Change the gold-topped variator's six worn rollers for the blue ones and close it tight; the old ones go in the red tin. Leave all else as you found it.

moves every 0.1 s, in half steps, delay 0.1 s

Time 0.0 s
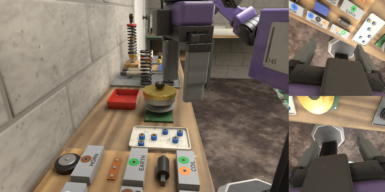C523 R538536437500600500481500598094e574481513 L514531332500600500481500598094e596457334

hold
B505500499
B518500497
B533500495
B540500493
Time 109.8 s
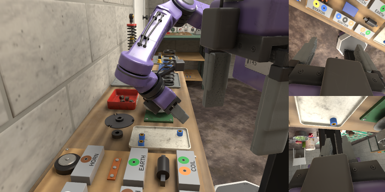C523 R527576382561574528458500591027e529502434 L525531302500600499483501598094e604485276

hold
hold
hold
hold
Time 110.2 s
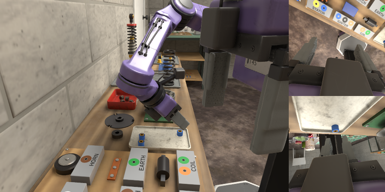C523 R527578382561574528458500591027e528502434 L525531302500600499483501598094e604485276

R500512500
R500526500
R500534500
R500532502
R500524500
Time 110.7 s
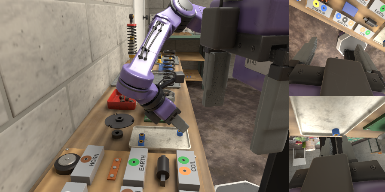C523 R527583382561574528458500591027e528505433 L525531302500600499483501598094e604485276

R500516500
hold
R500504500
hold
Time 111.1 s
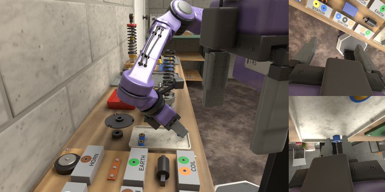C523 R527585382561574528459500591027e528506433 L525531302500600499483501598094e604485276

R500500500498500500483
hold
hold
hold
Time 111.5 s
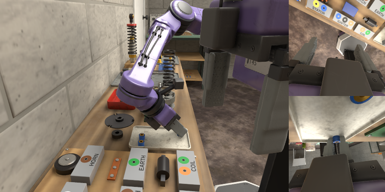C523 R527585382561574527459500591017e528506433 L525531302500600499483501598094e604485276

R500496500
R500478500494496499500e498490512
R498462500486488497500e496484522
R496462499462468495500e489484545
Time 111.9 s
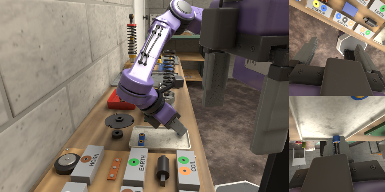C523 R527581381560575526455505589017e528505435 L525531302500600499483500598094e604485276

R494474499438448494500e480498561
R492488498422434493500
R490496498417426496500
R491500496416424500500
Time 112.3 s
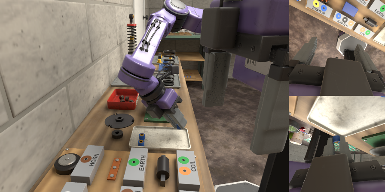C523 R526579381556581515430537561017e524506446 L525531302500600499483500598094e604485276

R491500496418422504500e483540574
R491502496421422507500e488548573
R491502496422420511500e492550570
R491502496424418516500e497554569
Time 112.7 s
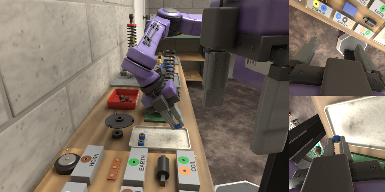C523 R524579380549587497413549493017e522513459 L525531302500600500483500598094e604485276

R491502496425418520500e500556563 Le500500500
R491502496428418525500e505560560
R491504496429420527500
R491516496437426528500
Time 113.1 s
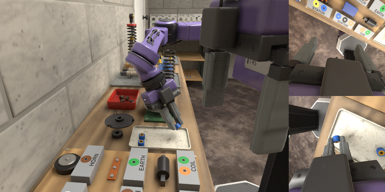C523 R522579380543589482423526441017e522523469 L525531302500600499483500598094e604485276

R492528498448438526500
R496534499468460518500
R498530500
R500518500495494503500
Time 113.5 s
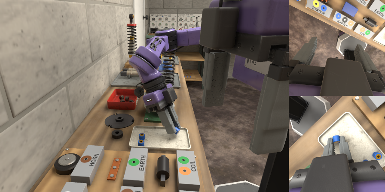C523 R521584379539588473442501419017e524530474 L525531302500600499483501598094e604485276

hold
hold
R502502500500500500510
hold
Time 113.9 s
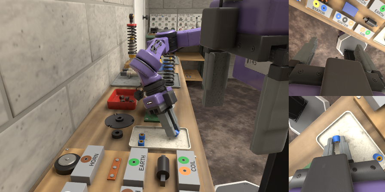C523 R522585379538588473442500419027e524531475 L525531302500600499483501598094e604485276

R500500500
hold
R500496500500502500500
R500478500506510499500e498490500
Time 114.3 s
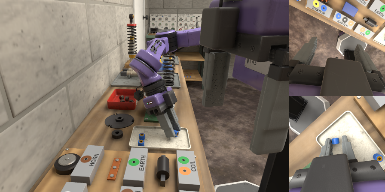C523 R522585379538588473441500419027e524531475 L525531302500600499483501598094e604485276

R500458500515524499500
R502458498531554500500
R502472498544582503500e491426484
R504488501552602504500e493422474
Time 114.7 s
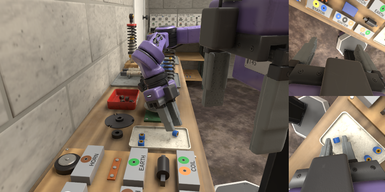C523 R522579379531592477422511438027e523523473 L525531302500600499483501598094e604485276

R502496502551610508500e496418467
R502500502545614511500
R502500502540616514500e505416454
R502498500533612517500
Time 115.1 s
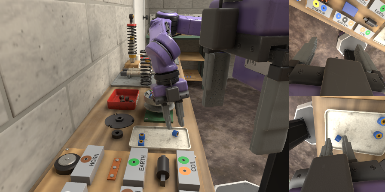C523 R522579379514598489401515503027e523508467 L525531302500600499483501598094e604485276

R502498500527602518500
R502500500519580516500e513444456
R502500502512556513500
R500500502507530507500
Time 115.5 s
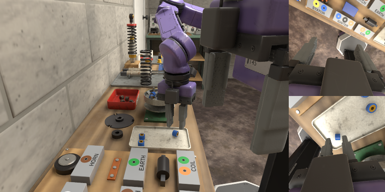C523 R522579379501600499415502553027e525498460 L525531302500600499483501598094e604485276

hold
hold
hold
R502512502500504500500
R503522507500508500500
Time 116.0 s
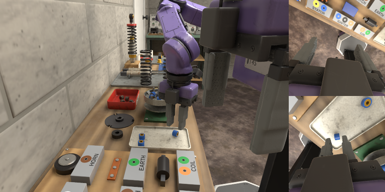C523 R522579380500600500418500558027e525496459 L525531302500600499483501598094e604485276

R505528507
R504524503
R502518500
R500512500
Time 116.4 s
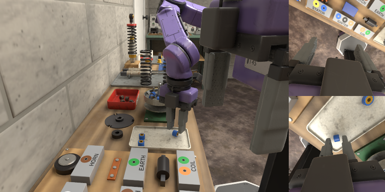C523 R523584380500600500420500561027e525498458 L525531302500600499483501598094e604485276

hold
hold
hold
R500500500500500500482
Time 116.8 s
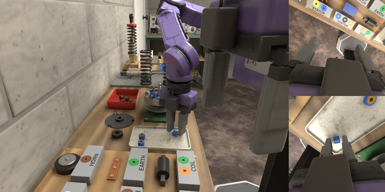C523 R523584380500600500420500561027e525498458 L525531302500600499483501598094e604485276

hold
hold
hold
R500496500500502500500
R501474504500506498500e502492511
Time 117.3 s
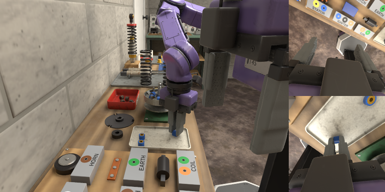C523 R523584380500600500421500561013e525498458 L525531302500600499483501598094e604485276

R499450514500518498500
R497436538505548497500
R496436562509580496500e528434542
R492440580513604494500e535428548
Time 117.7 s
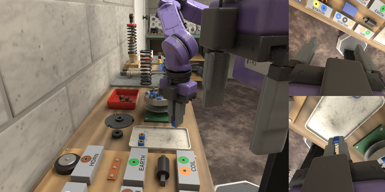C523 R522575386501600502437499578013e527491463 L525531302500600499483500598094e604485276

R493442586515614497500e541428549
R492444590517618497500e548426544
R492444590518618500500e553428541
R492446590522618502500e556430536
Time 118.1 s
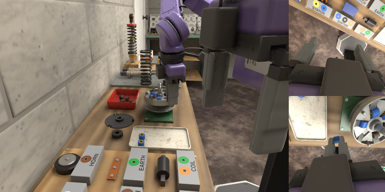C523 R521564403507599509509491599013e535478472 L525531302500600499483500598094e604485276

R493456586522614504500e556438527
R494492570520592504500e536460513
R496528550514564503500
R499546528508534502500
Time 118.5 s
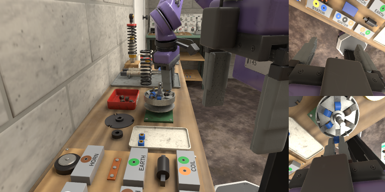C523 R520562413511598514554482582013e542471475 L525531302500600499483501598094e604485276

R498542512
R500524502
hold
R500502500500500500500
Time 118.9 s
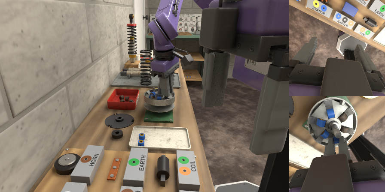C523 R520568415511598515560482578013e541471474 L525531302500600499483501598094e604485276

hold
hold
R500504500
R500506500
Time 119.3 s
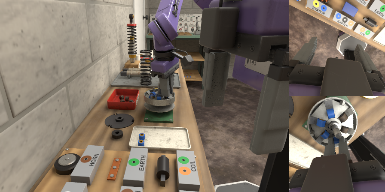C523 R520568415511598515560481578013e541472474 L525531302500600499483501598094e604485276

R500508500
R498506498
R498504498
R498504498
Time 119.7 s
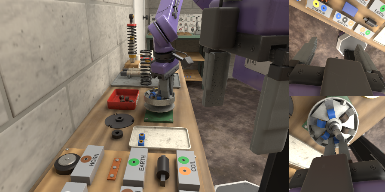C523 R519569414511598515560481578013e540472473 L525531302500600499483501598094e604485276

R498504500493500507500
R500506502483500513500e510502541
R499504504476500518500
R501504504476500518500
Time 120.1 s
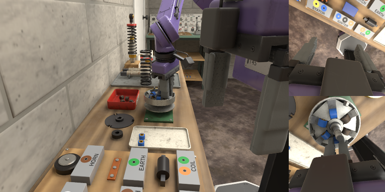C523 R519570415504600505560493579013e542472478 L525531302500600500483500598094e604485276

R502502502484500511500
hold
hold
R500500500
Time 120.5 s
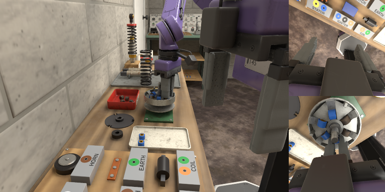C523 R520570415500600500561500580013e543472483 L525531302500600499483500598094e604485276

hold
hold
R500500500500500502510
R500500500500500502505
hold
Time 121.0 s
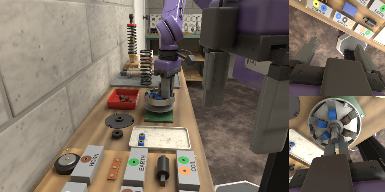C523 R520570415500600500561500580018e544472483 L525531302500600499483501598094e604485276

R500496502
R501480504500490500500
R502464509500474500500e511504527
R505462515500444500500e508518544
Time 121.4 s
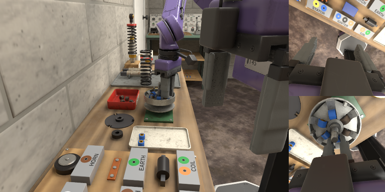C523 R520568415499600500558500581018e545472485 L525531302500600499483501598094e604485276

R506472524500416498500e501532555
R506484530500396498500e497542558
R506490532500388500500e497546556
R504494529500398500500e501542549
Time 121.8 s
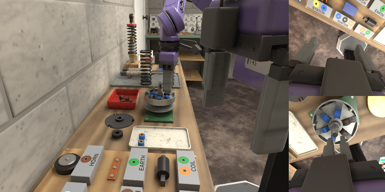C523 R521563420500600499504501600018e545478495 L525531302500600499483501598094e604485276

R503498525502414500500e501536539
R503508517502442500500
R502514509500466500500
R501514504
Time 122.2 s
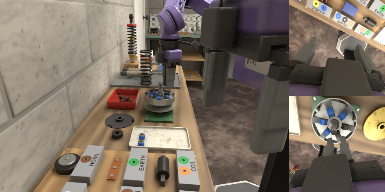C523 R521564423500600500465500594018e545484500 L525531302500600499483501598094e604485276

hold
hold
hold
R502512500
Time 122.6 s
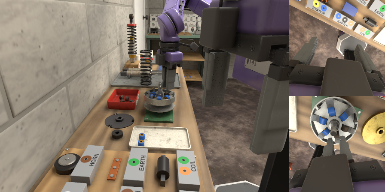C523 R521565423500600500462500592018e544484500 L525531302500600499483501598094e604485276

R502522500
R502528500
R500524500
R498518500
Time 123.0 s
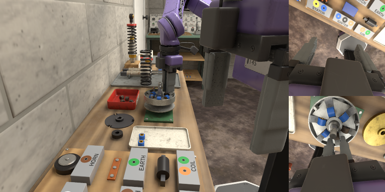C523 R521569423500600500462500593018e543485499 L525531302500600499483501598094e604485276

R496512497
hold
hold
R500500500
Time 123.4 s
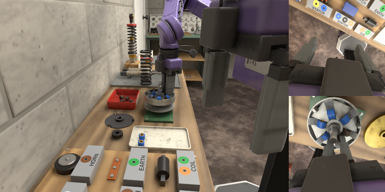C523 R521571423500600500462500592018e542486499 L525531302500600499483501598094e604485276

R500500500500500500490
hold
hold
hold
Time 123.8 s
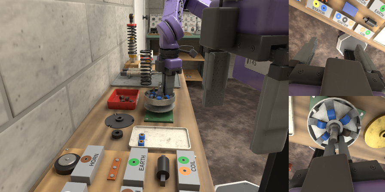C523 R521571423500600500462500592013e542486499 L525531302500600499483501598094e604485276

R500496500
R500474500500500500504
R500444502e519482508
R491406504502502500500e528472512
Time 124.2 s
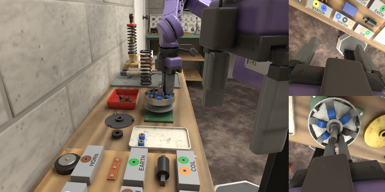C523 R521567423500600500462500592013e544484499 L525531302500600499483501598094e604485276

R478390508502506500500
R441426519500518500500
R404482530500528500500
R376534539500536500500e472526488
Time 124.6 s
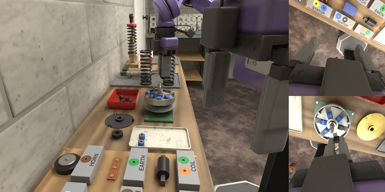C523 R513554426500600500470500595013e547481500 L525531302500600499483500598094e604485276

R367560543500538500500e460536484
R367568543500538502500e456540477
R369570544502538502500e455540471
R370572542502538502500e454544464
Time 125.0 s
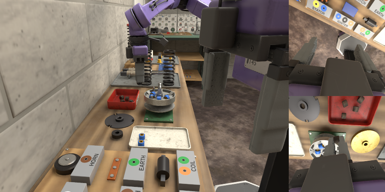C523 R487565434501600500495500600013e540487496 L525531302500600499483501598094e604485276

R376574541500536502500
R404582532500528502500
R437586522500518502500
R469572510
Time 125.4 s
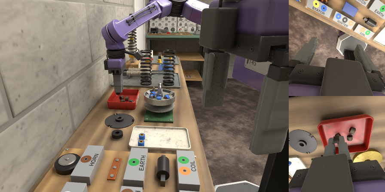C523 R472579439501600500511500599013e533495490 L525531302500600499483501598094e604485276

R489552504
R498528502
hold
R500504500
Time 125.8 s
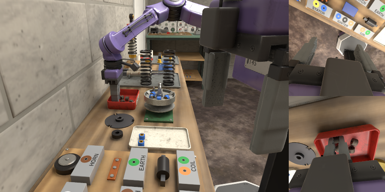C523 R471584439500600500511500599013e531497489 L525531302500600499483501598094e604485276

hold
hold
R500500500500500500510
R500500500500500500509
hold
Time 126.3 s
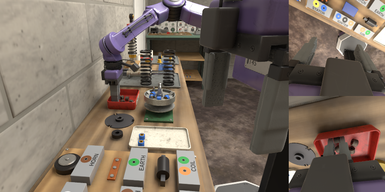C523 R471584439500600500511500599023e531498489 L525531302500600499483501598094e604485276

R500494500
R500472498e505494507
R504448493498494500500
R515440466493464496500
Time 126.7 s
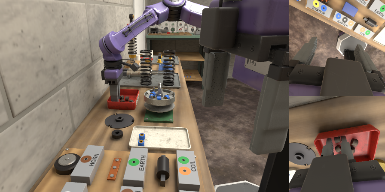C523 R471582439500600500511500599022e532497489 L525531302500600499483501598094e604485276

R529450434485430493500
R540472408478402489500e488524489
R545492397471388490505
R545504395467384493500
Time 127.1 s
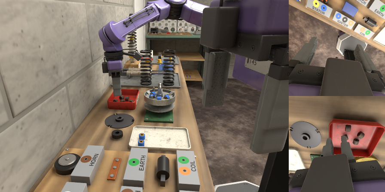C523 R477574425508599490462512592028e530499488 L525531302500600499483500598094e604485276

R545508395462384499500
R548508393458386504500e478552475
R548508393456388508500e479560473
R547508393453390511500e481564472
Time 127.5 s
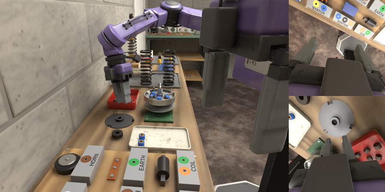C523 R484575409518596478418527550027e527507484 L525531302500600499483501598094e604485276

R546510393450392515500
R546510393446394518500
R545508395445398522500
R541506406447410522500e491562462
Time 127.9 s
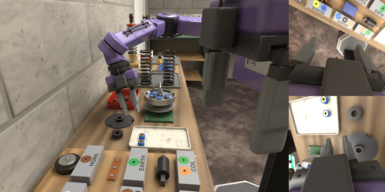C523 R493577388530588464406521473027e524518477 L525531302500600499483501598094e604485276

R533506423455428520500
R525504446466448516500
R517504465477466512500
hold
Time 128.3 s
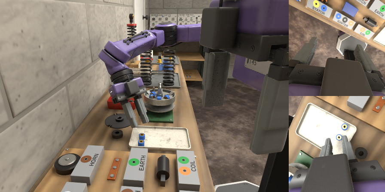C523 R497578378536583457420504440027e523525472 L525531302500600499483501598094e604485276

R504500493
hold
R500500500498500500500
hold
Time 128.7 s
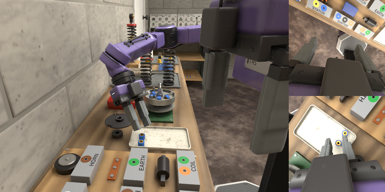C523 R498578376536582456423500436027e523525471 L525531302500600499483501598094e604485276

hold
R500508498489500492500
R501516496481500484500
R501526496483500484500
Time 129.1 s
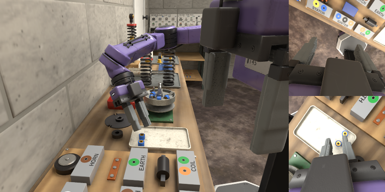C523 R498579376540578452423500436027e523528472 L525531302500600499483500598094e604485276

R500528498
R502522498
R502516500
hold
